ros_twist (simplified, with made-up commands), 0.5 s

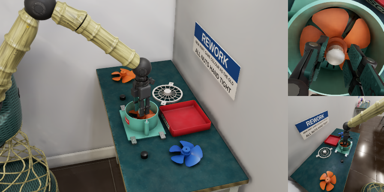R 745 -369 83, -1 0 -100, 18 -98 0, 37. Camera 319 -1510 1025, 29 76 -58, 93 -36 0

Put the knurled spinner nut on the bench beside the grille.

twist: {linear: {x: 0.001, y: 0.002, z: 0.001}, angular: {x: 0.00, y: 0.00, z: 0.00}}
gripper: {position: 0.020}
